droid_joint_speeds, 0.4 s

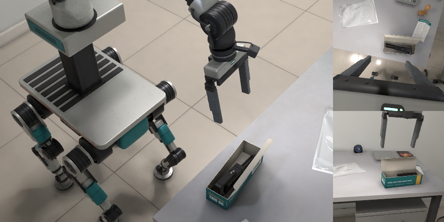R joints -3 45 0 73 0 51 -1, 676 44 239, 19 2 -98, 7 -100 -1, 128. Torso joints 230. Camera 1188 -673 1175, -50 45 -74, 72 69 -6

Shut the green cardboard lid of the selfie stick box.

[0.17, 0.51, 0.04, -0.82, 0.02, 0.17, -0.23, 0.00, 0.000]
